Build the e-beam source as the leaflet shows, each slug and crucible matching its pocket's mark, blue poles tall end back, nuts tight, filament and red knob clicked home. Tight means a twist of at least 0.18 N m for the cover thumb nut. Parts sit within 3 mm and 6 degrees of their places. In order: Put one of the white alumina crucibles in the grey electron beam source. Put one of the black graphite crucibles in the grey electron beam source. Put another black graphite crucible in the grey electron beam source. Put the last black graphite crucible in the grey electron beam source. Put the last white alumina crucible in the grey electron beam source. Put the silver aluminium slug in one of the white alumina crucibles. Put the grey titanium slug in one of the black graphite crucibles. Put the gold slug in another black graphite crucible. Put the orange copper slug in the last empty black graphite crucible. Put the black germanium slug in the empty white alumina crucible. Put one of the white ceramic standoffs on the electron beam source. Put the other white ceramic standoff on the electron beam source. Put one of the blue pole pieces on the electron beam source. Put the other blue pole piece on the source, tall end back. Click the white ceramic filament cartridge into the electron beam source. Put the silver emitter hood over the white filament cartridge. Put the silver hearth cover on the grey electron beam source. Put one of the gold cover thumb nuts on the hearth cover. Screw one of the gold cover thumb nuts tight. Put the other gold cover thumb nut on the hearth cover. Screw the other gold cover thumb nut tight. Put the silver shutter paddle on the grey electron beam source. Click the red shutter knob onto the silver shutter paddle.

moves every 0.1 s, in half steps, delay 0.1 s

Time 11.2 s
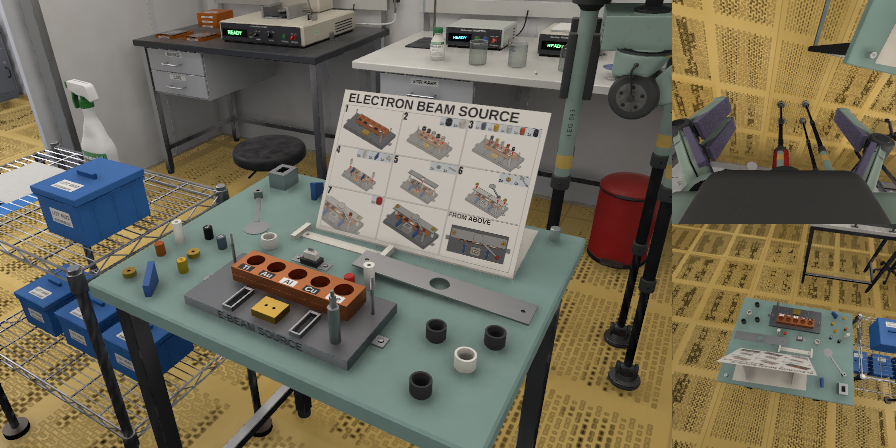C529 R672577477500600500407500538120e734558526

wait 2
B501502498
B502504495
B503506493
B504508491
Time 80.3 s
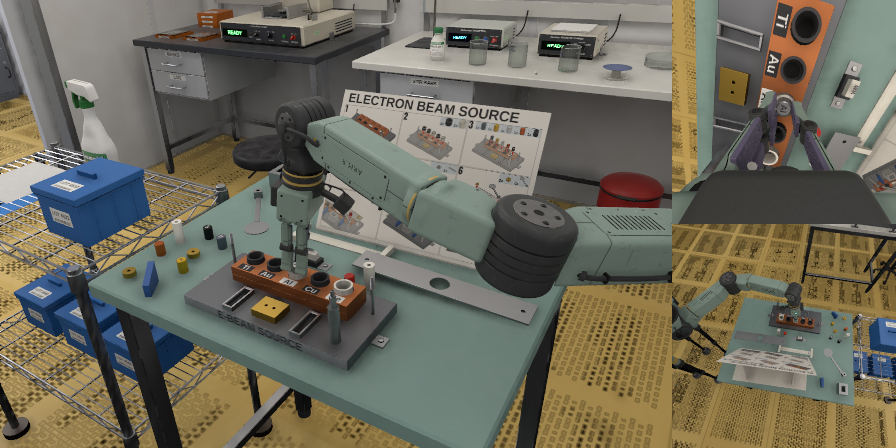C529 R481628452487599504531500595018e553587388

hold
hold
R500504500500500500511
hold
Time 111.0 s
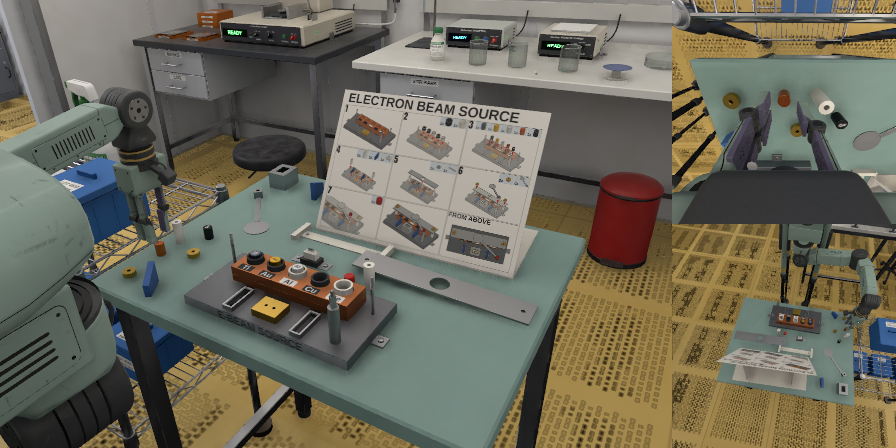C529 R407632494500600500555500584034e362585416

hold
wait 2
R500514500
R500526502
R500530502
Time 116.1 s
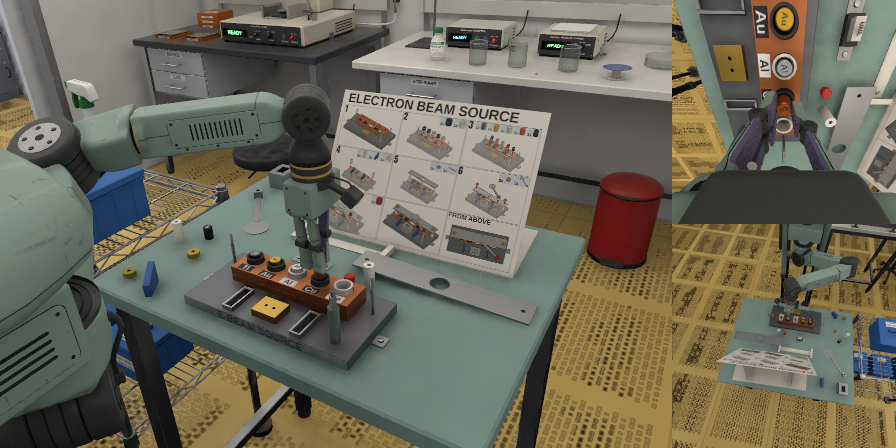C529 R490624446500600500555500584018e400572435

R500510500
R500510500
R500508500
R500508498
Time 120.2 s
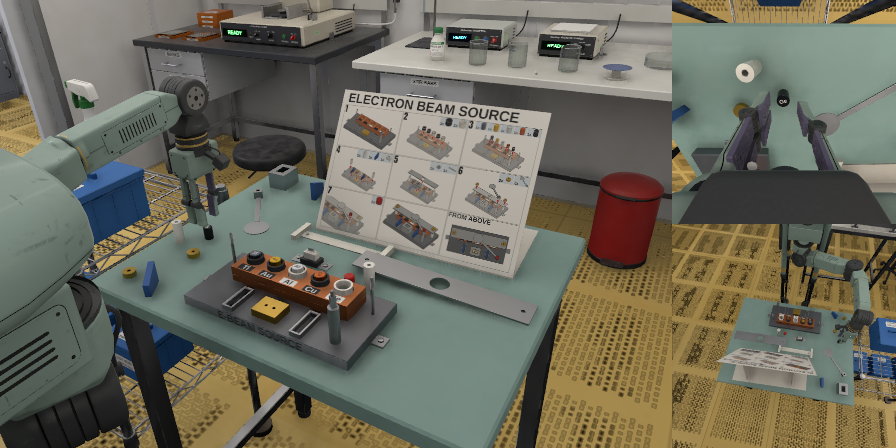C529 R429633508500600500555500584035e382585432

hold
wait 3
R498514500
R498526500
R498528500
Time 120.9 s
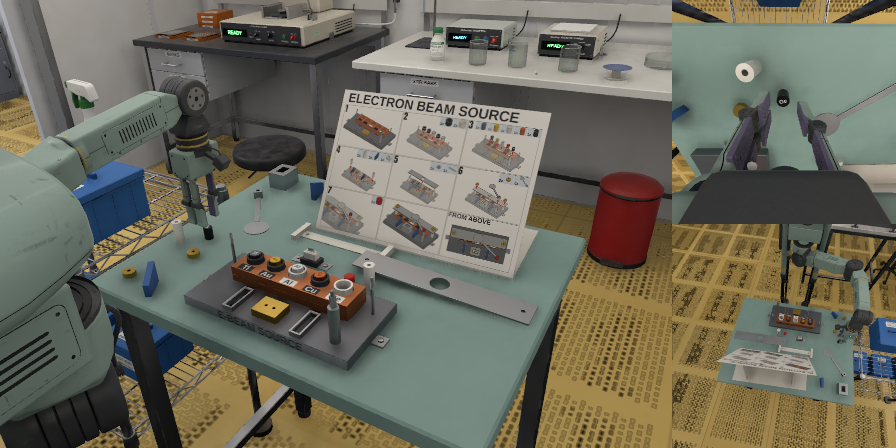C529 R429633508500600500555500584035e382586432

R500522500
R500512500
R500504500
hold
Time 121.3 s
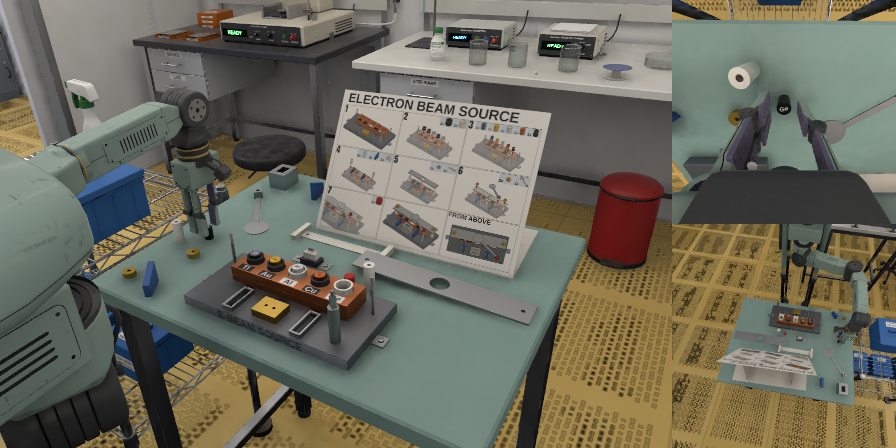C529 R429638508500600500555500584035e381588432

R500500500500500500481
hold
hold
hold
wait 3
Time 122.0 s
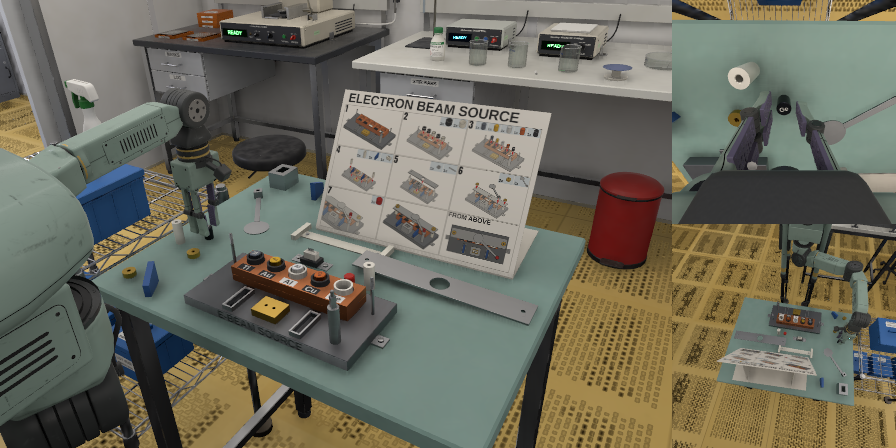C529 R429638508500600500555500584028e381588432

hold
hold
hold
R502488498500500500497
R507466495500500500497
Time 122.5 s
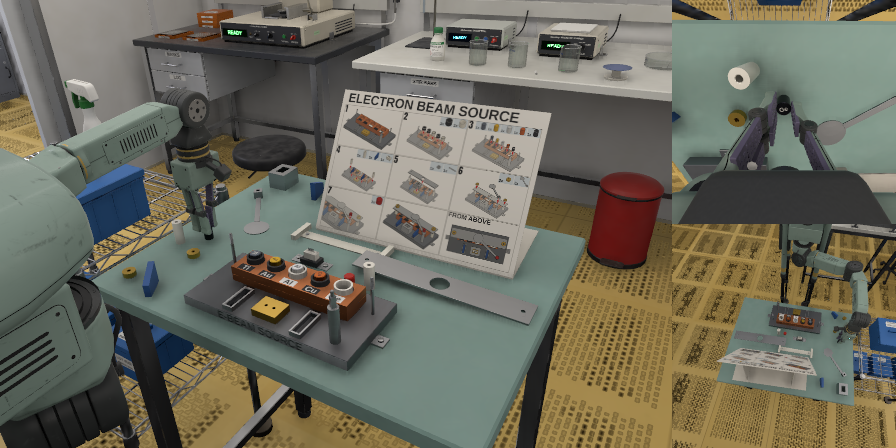C529 R429638508500600500555500584018e381588432

R517448483500500500497
R535444464500500500497
R552452449500500500497
R562466438498500500497
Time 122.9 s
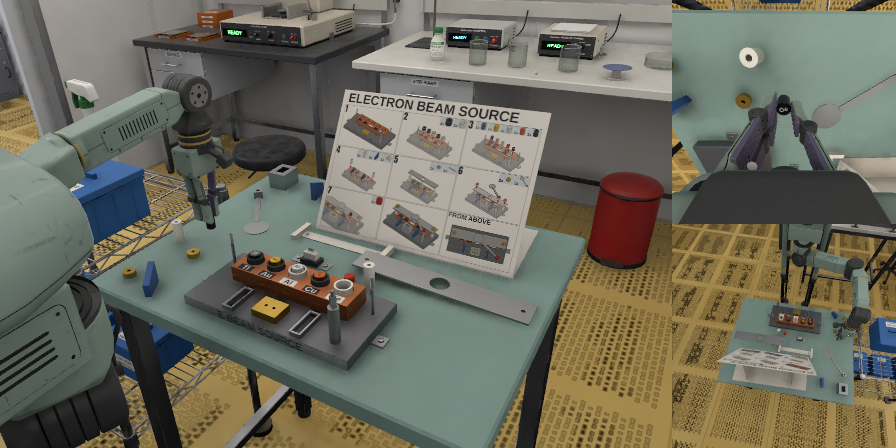C529 R433629504500600500555500584018e382583431

R570476431
R572484428498500500497
R572488428
R574488428
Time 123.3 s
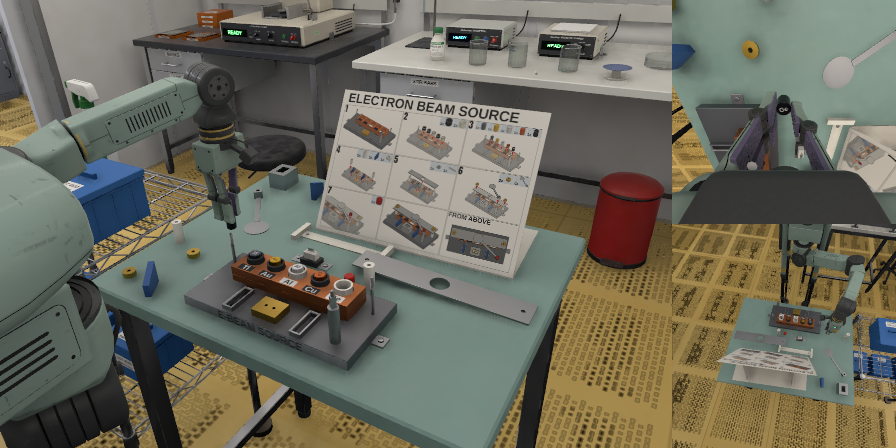C529 R447623490500600500555500584018e382579430

R577488427
R575490426
R572490430
R572488430
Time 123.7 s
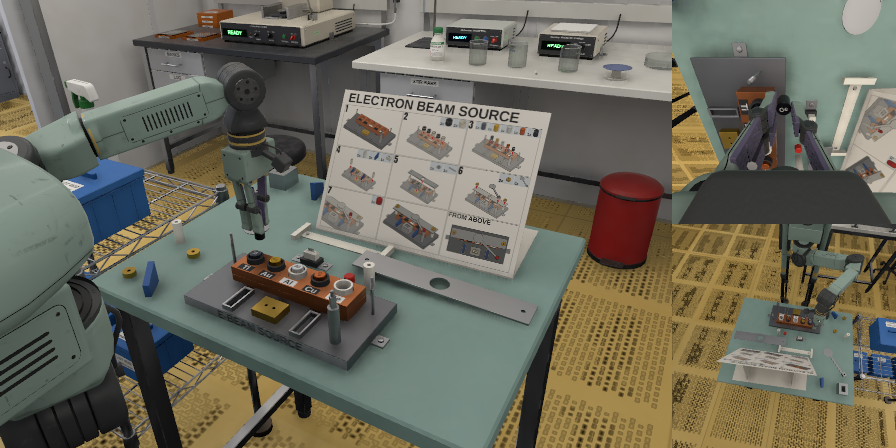C529 R465620473500600500555500584018e387575431

R574488428500500500497
R575490426500500500497
R572490428
R572490430
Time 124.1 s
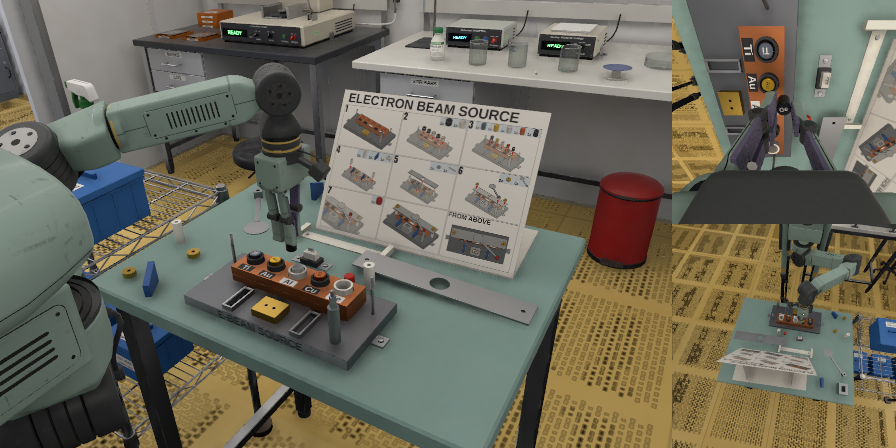C529 R479618459499600501555500584018e394572433

R570494431
R567504433
R555514445e545516519
R535524466e529532520
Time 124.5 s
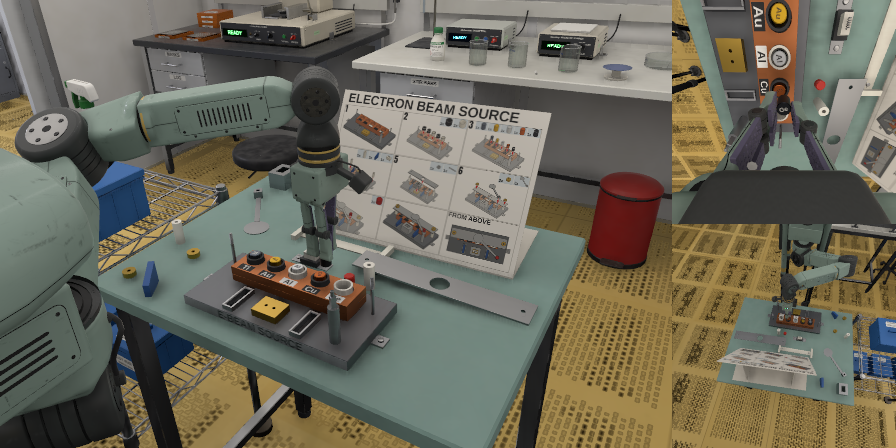C529 R496618442499600500555500584018e408569437

R517524483e516526513
R505512495
hold
hold
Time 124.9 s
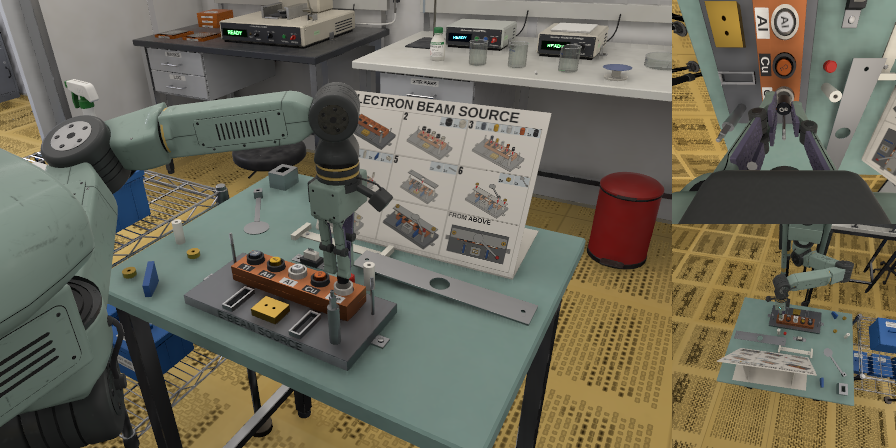C529 R500622439500600500555500584018e410573438

hold
hold
R500500500
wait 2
R500502500
R500504502
R500506502
R500508500
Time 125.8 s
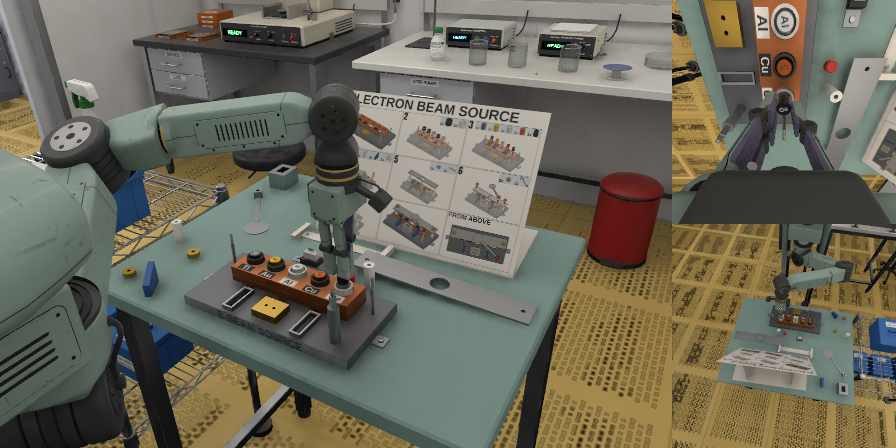C529 R499622439500600500555500584018e410573438

R500510500
R500510500
R500510500
R500510500
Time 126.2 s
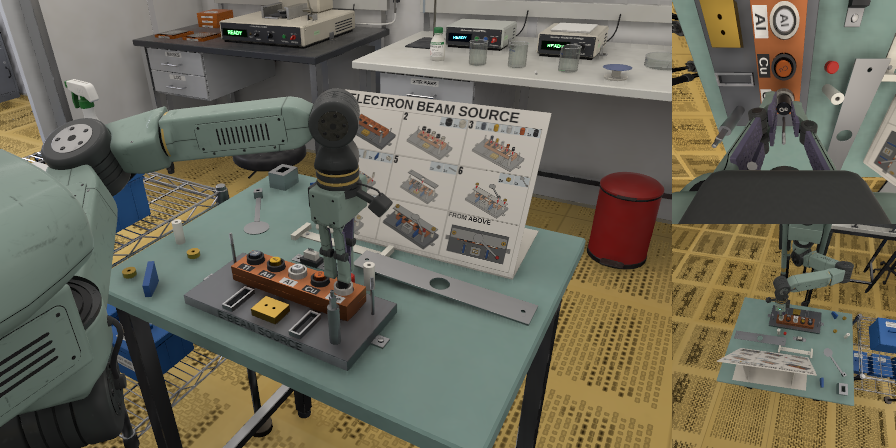C529 R500624439500600500555500584018e410574439

R500510500
R500508500
R500508500
R500510500
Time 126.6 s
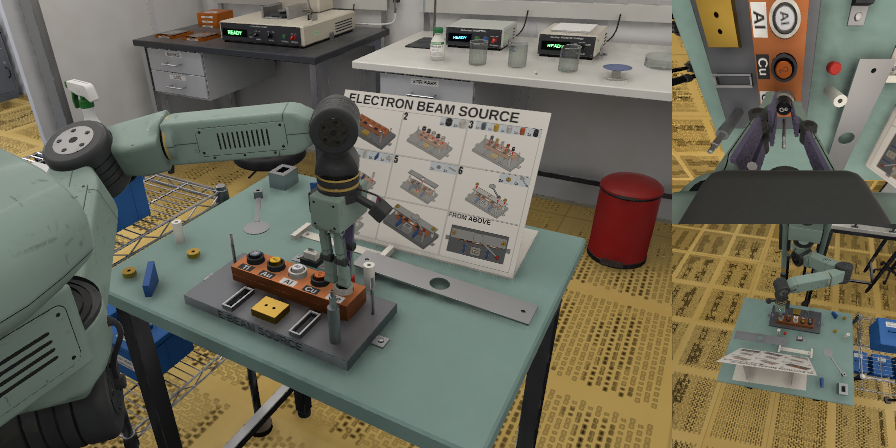C529 R500626439500600500555500584018e410575439

R500510500
R500510500
R500506500
hold
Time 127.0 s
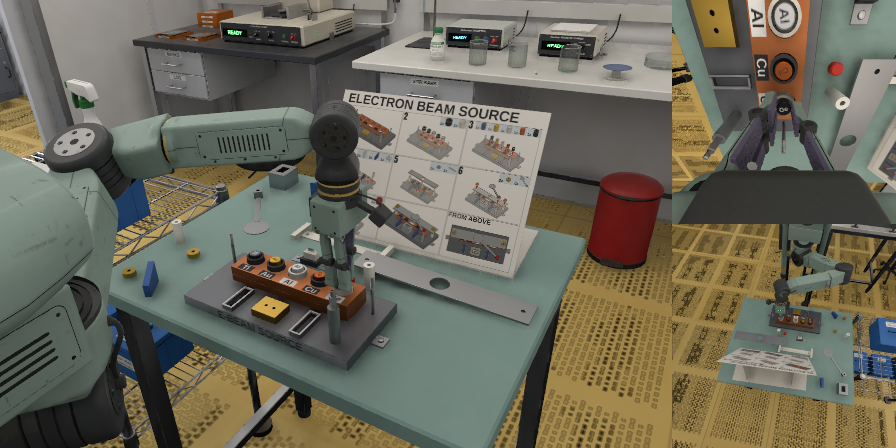C529 R500629439500600500555500584018e410576439

hold
R500500500500500500511
hold
hold
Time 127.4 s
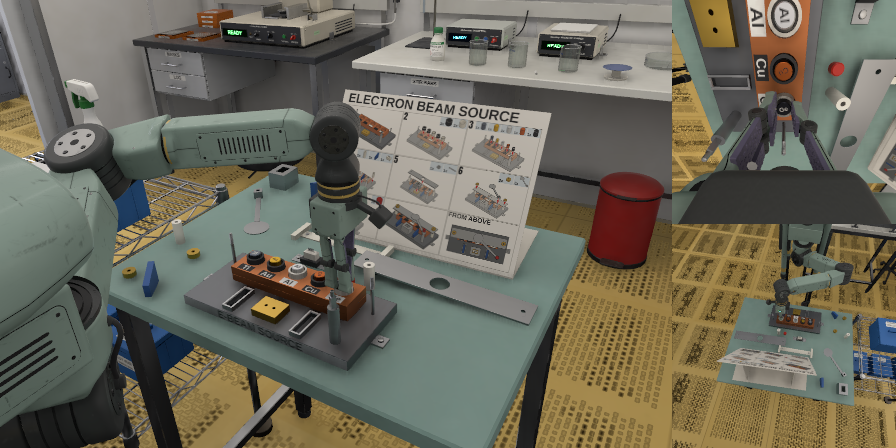C529 R500629439500600500555500584020e410576439

hold
R500498500
R501482504
R506466509
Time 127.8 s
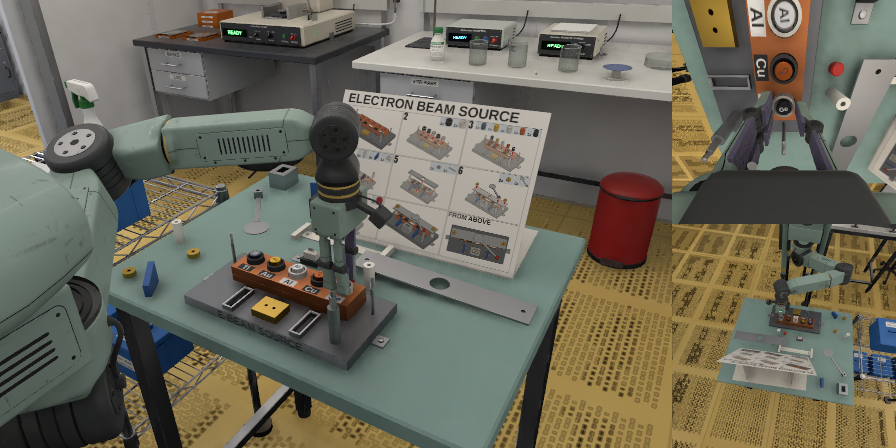C529 R500628439500600500555500584029e410575439

R518468524
R529480542500500500505
R540498560
R547512568
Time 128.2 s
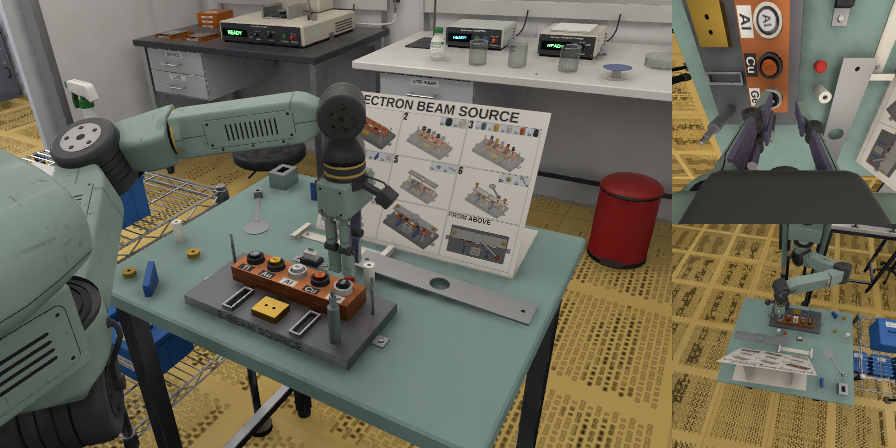C529 R503623445500600500555500584030e414574439

R539522556
R524524535
R511516516
hold
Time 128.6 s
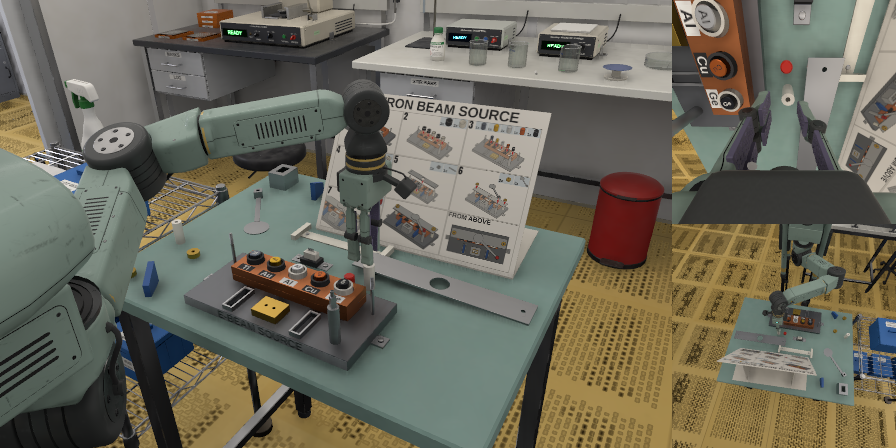C529 R511627456499600499555501584034e423577441

hold
R500500500
hold
hold
hold
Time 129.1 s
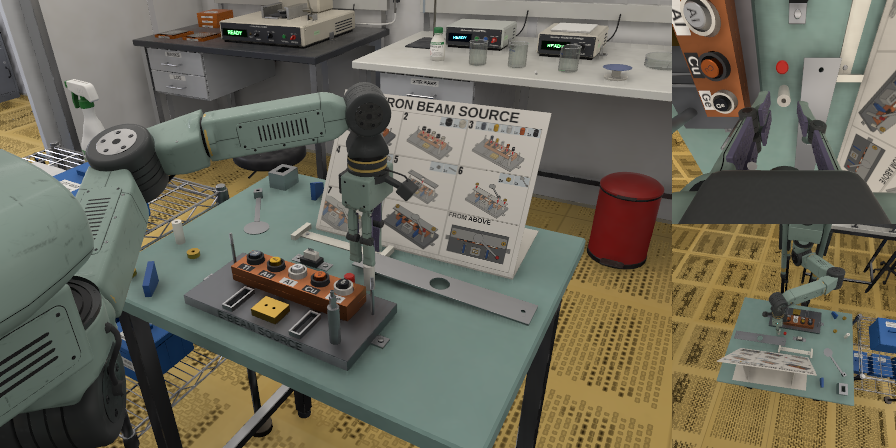C529 R511627457500600500555500584034e423577441

R500520500
R500540502
R498546502
R498538500
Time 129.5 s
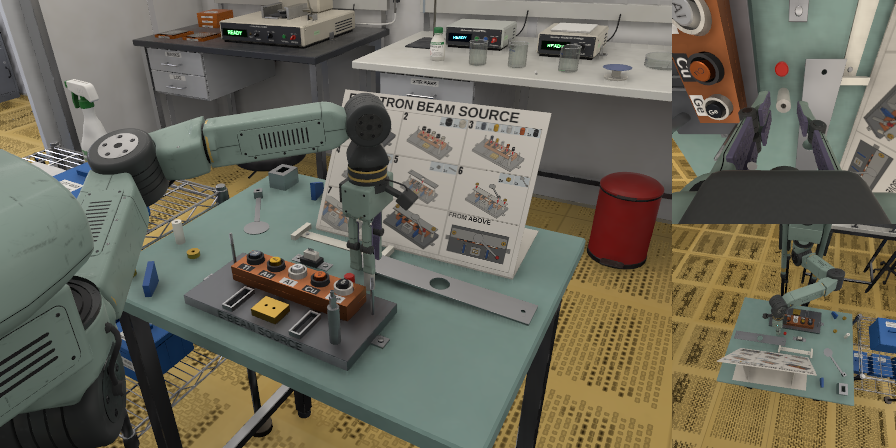C529 R511633457500600500555500584034e422580442

R500522500
hold
hold
R500500500500500500481
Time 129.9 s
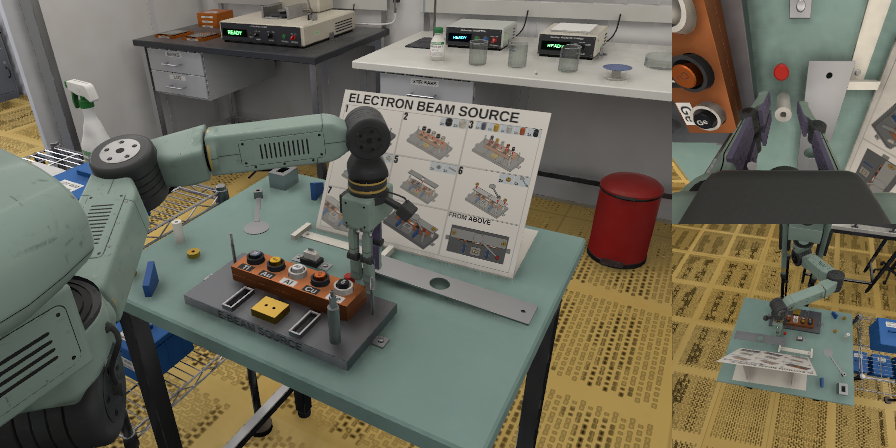C529 R511636457500600500555500584034e422582443

hold
hold
hold
hold
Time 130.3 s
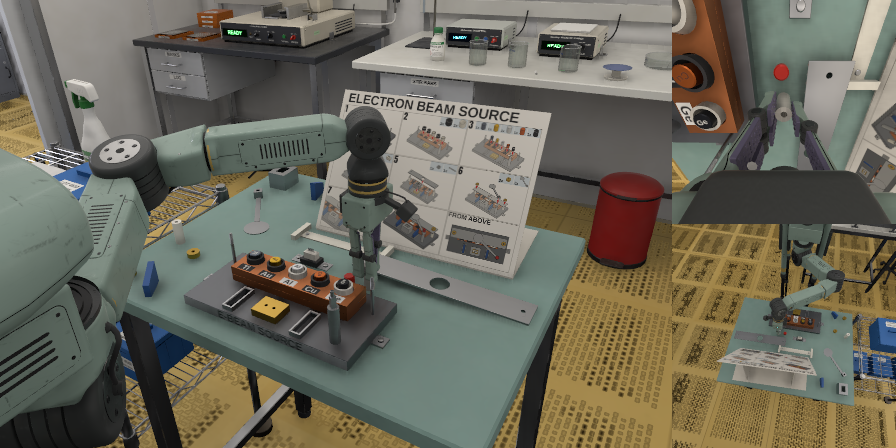C529 R511636457500600500555500584019e422582443

hold
R500496498500500500496
R500474498
R499448496
R499424484
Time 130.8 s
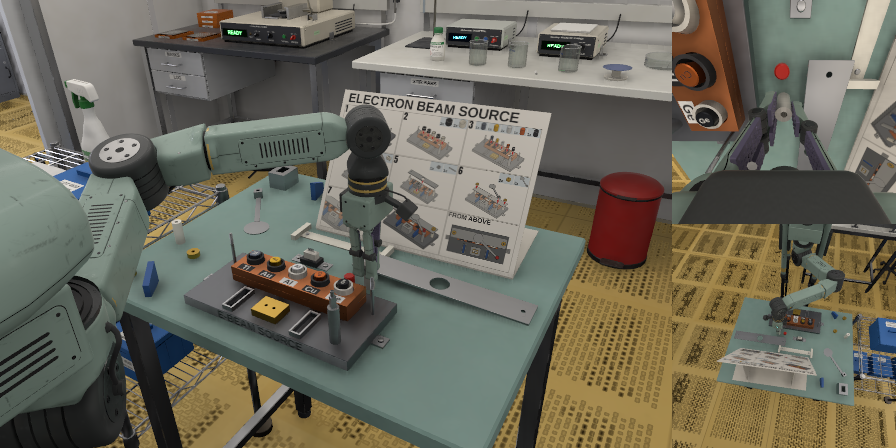C529 R511634457500600500555500584018e422581442

R499414471
R501422451
R500440435
R498456420
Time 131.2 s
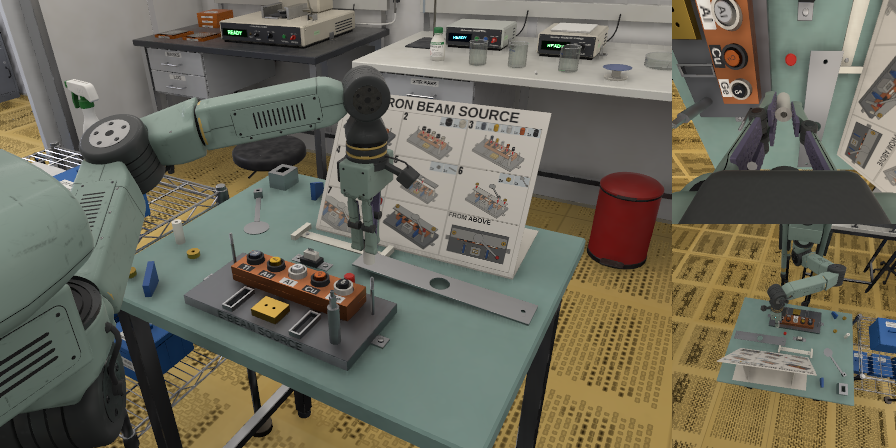C529 R511618450500600500554500584018e423572440

R497470418
R500490435
R500502455
R500506478
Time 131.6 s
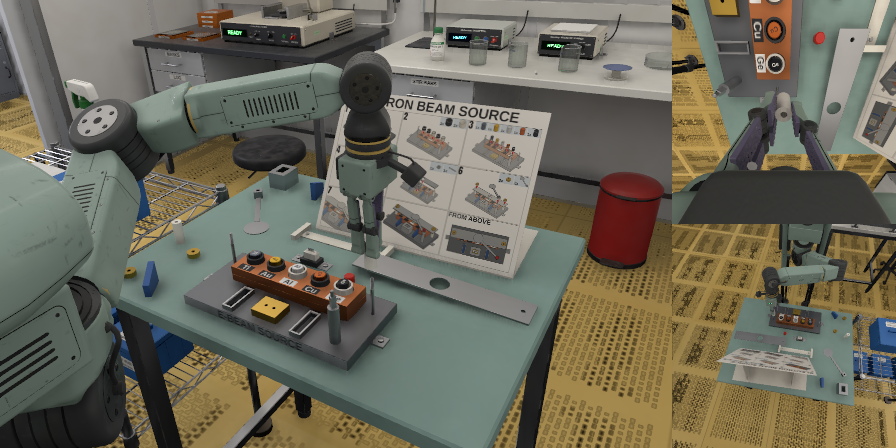C529 R511611434500600501554499584018e422567437

hold
hold
hold
hold
hold
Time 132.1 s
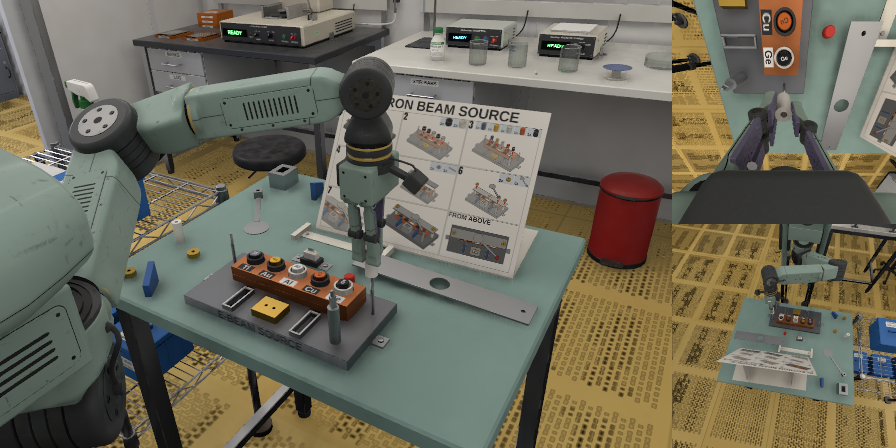C529 R511612432500600500555500584018e422567437

hold
R500502500
R500504500
R502508500
R502510500
R500510500
